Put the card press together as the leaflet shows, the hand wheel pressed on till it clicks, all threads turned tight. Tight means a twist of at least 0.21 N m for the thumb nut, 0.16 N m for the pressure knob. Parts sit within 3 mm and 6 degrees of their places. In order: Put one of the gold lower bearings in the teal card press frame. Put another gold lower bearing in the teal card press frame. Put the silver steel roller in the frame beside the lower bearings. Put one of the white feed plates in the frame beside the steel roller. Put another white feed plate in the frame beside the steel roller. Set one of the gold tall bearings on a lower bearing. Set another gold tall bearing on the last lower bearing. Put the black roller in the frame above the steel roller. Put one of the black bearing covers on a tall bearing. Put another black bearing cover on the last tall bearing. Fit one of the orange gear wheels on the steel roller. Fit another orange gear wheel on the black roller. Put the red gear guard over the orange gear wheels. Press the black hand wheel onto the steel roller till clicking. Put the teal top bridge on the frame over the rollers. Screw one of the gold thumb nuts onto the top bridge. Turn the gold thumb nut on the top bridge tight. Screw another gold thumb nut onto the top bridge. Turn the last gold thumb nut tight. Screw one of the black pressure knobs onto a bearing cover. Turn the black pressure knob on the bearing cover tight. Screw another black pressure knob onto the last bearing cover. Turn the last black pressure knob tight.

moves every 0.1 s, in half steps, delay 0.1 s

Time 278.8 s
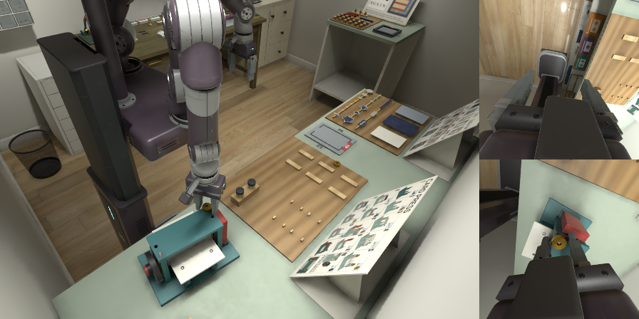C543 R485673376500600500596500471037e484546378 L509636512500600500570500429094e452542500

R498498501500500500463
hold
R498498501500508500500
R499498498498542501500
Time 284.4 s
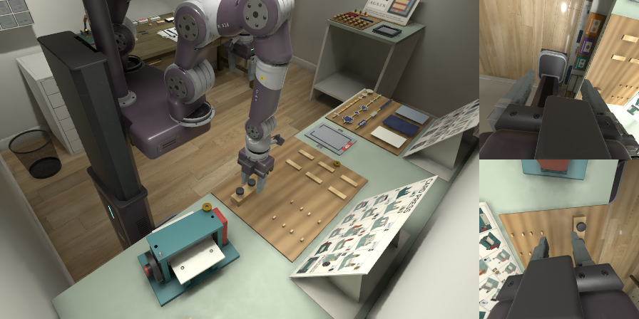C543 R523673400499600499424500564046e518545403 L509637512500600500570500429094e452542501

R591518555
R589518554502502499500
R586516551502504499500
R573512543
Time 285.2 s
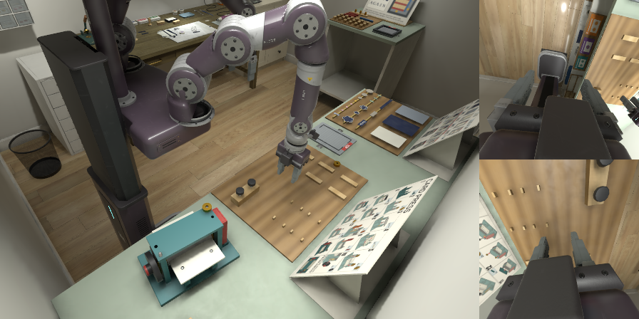C543 R553682419500600500426500568046e538555419 L509637512500600500570500429094e452541501

R566518544499502498500
R579522554
R584524558502502499500
R585524557502504499500
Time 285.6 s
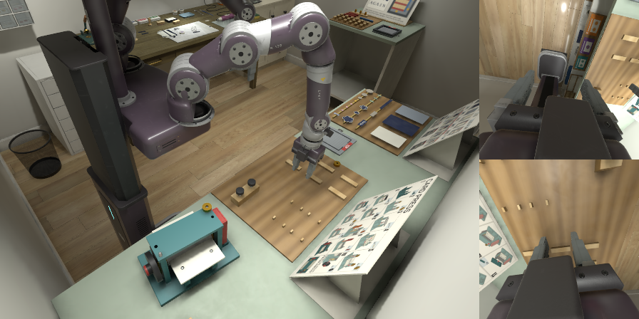C543 R569687430500600499427500569046e544563428 L509637512500600500570500429094e452541501

R584522555
R583522556502504499500
R584524558
R580522553500502497500
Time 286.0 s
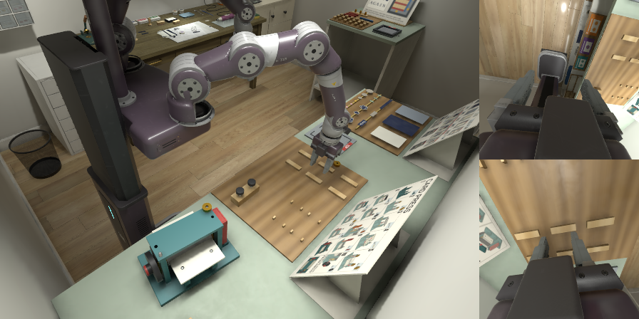C543 R588692442499600499429500571046e548578436 L509637512500600500570500429094e452541500

R568518547502502496500
R549512534502502496500
R522506516
R502500503
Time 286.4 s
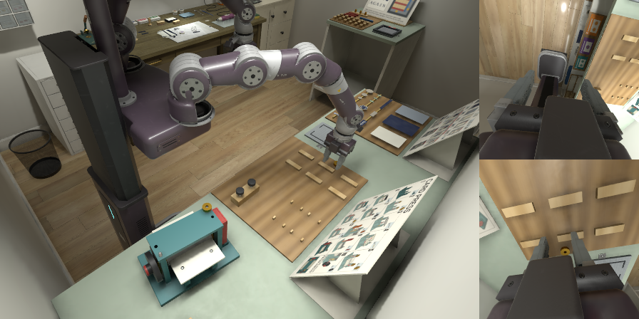C543 R600696449500600499430500572046e550589439 L509637512500600500570500429094e452541500

hold
hold
B503500500
B512500500
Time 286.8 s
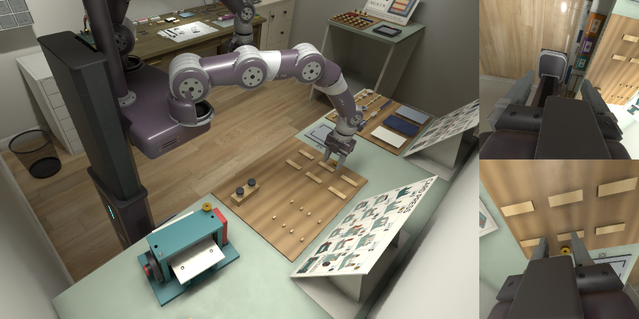C543 R600695449501600500430500572046e550589440 L509636512500600500570500429094e452541501

B526500499
B535500499
B537500499
B530499499
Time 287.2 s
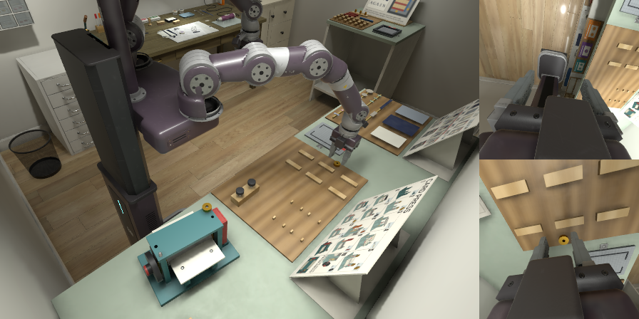C543 R610696459500600500431500572046e560589449 L519637522500600500570500429094e462542510

B517499500
hold
hold
hold
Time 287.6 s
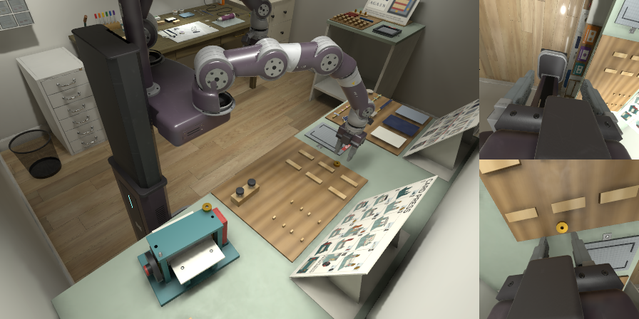C543 R612695461501600500431500572046e563588451 L522636524501600500570500429094e464541513

hold
hold
hold
hold
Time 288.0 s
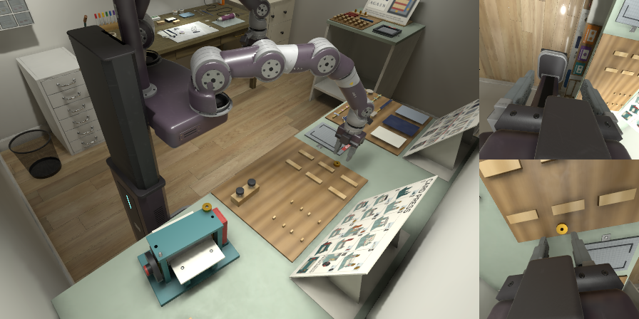C543 R613696462500600500431500572046e563589452 L523637525500600500570500429094e465542513

hold
hold
R490524503 Le497512500
R486552508500498500500
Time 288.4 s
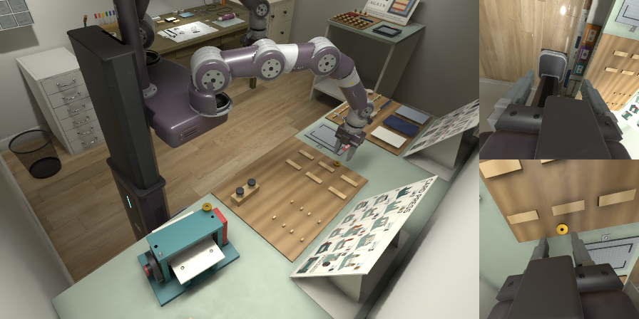C543 R612698461501600500431500572046e563591452 L522637524501600500570500429094e464542513

R489554505
R496538501
R494528499500500500500
R496520501
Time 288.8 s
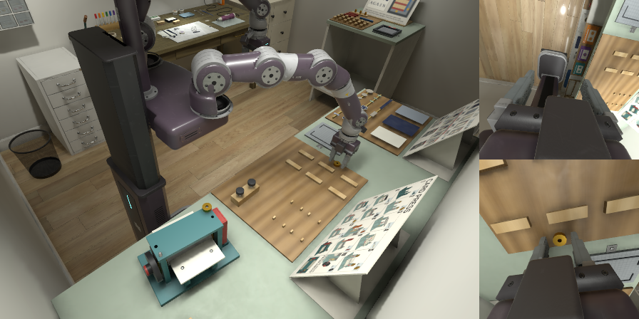C543 R611708462500600500430500571046e563600452 L522637524500600500570500429094e464543513

R496512501
hold
hold
hold
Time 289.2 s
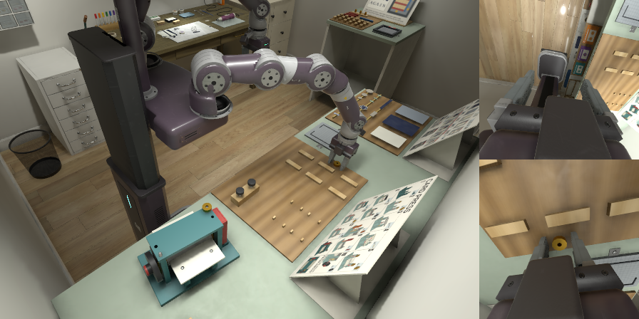C543 R611710462500600500430500571046e563602452 L522637524500600500570500429094e464543513

R497496500500500500460
R497496500500500500460
R497498500500500500460
R497498500
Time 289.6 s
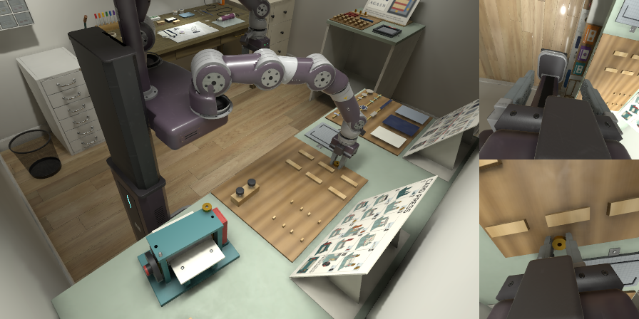C543 R611710462500600500430500571027e563602452 L522637524500600500570500429094e464543513

hold
hold
R487464492500490500500
R473434483500476500500
R455440469500460500500
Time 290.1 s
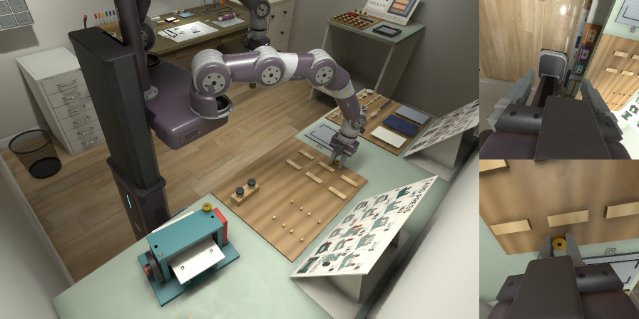C543 R607701459501600500421501562027e563592451 L522637524500600500570500429094e464543513

R438464456500446500500
R433474452500440500500
R433476452500440503500
R433476452500440503500
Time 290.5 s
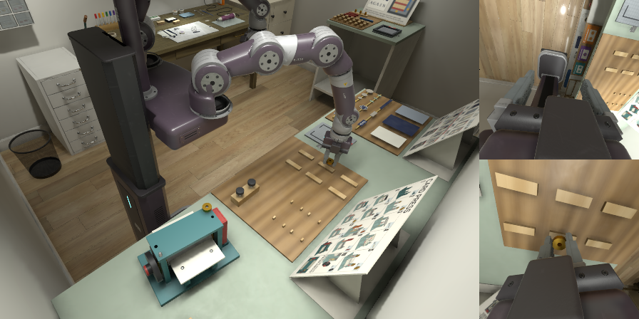C543 R595697450501600500404501527027e561577446 L522637524500600500570500429094e464543513

R434476454498440501500
R434476454498440501500
R433476452498440501500
R433476452498438501500
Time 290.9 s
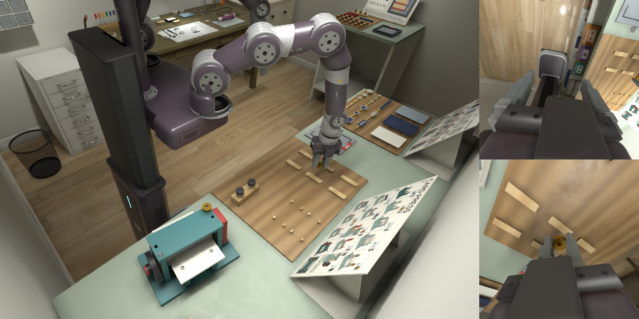C543 R579691439501600500403501475027e557568439 L522637524500600500570500429094e464543513

R433478452500438503500
R433478452501438502500
R433478452500438500500
R433476452498440501500
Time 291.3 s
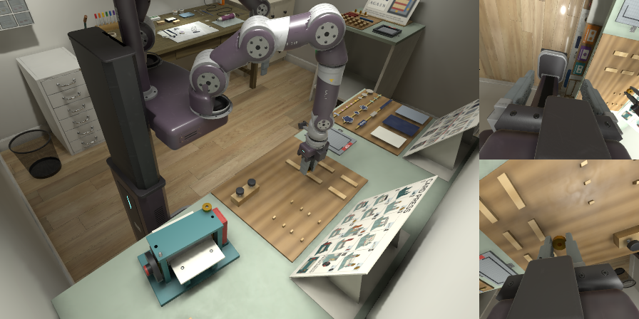C543 R567687429501600500422501438027e553561430 L522637524500600500570500429094e464543513

R433476452498440501500
R435476451498438501500
R436476450498438501500
R435476451498440501500
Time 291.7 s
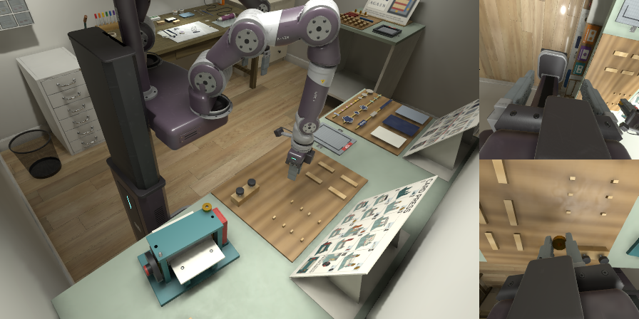C543 R551682418501600500463501407027e544555421 L522637524500600500570500429094e464543513

R433476452498440501500
R435476451498440501500
R435476451497440502500
R435476451497440502500
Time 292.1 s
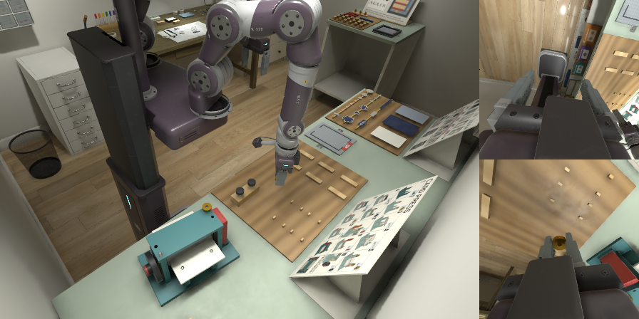C543 R539678409501600501503501400027e530551413 L522637524500600500570500429094e464543513

R435476451497438502500
R433476452498438501500
R432476451500440503500
R434478449498440504500
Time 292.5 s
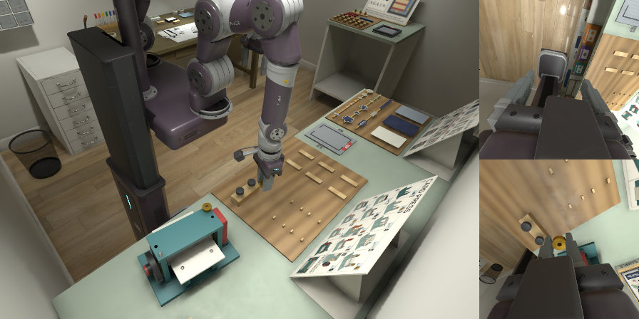C543 R523673397501600501553500415027e517546404 L522637524500600500570500429094e464543513

R435478451497440502500
R433476452497438502500
R433476452497440502500
R432478451500440503500
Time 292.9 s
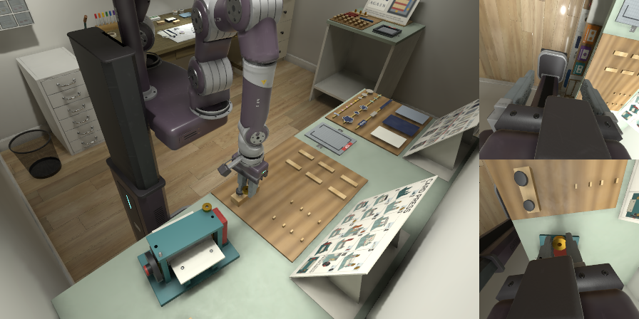C543 R511668388501600500582499443027e505541396 L522637524500600500570500429094e464543513

R434480454500442503500
R443482460498448501500
R455484469498460501500
R473490483500476503500
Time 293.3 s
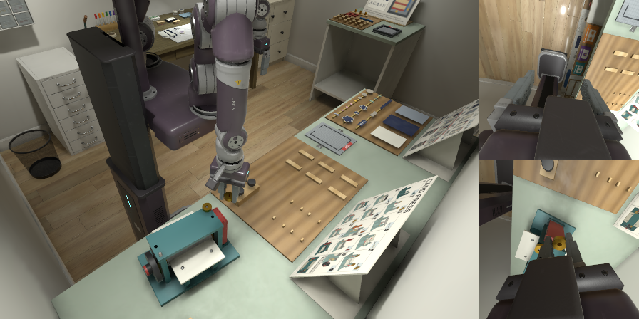C543 R498664379501600501598499480027e496537389 L522636524500600500570500429094e464543513

hold
hold
hold
hold
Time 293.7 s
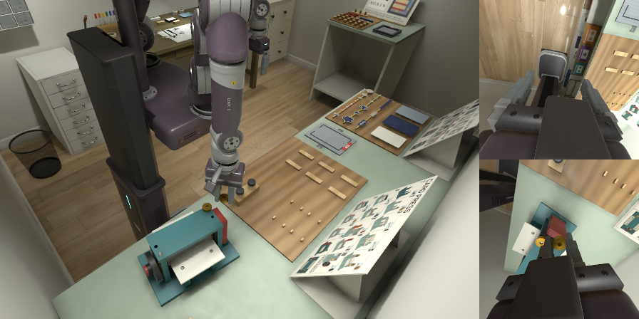C543 R498664379500600500598500482027e495537387 L522637524500600500570500429094e464543513

hold
hold
R500498503
hold
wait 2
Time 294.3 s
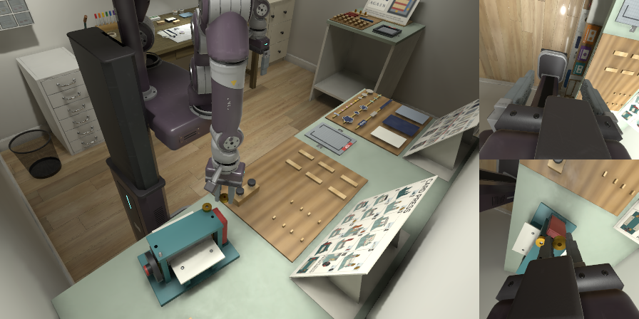C543 R498664379500600500598500482027e495537388 L522637524500600500570500429094e464543513

B497500500
B488500500
B475500500
B462500500
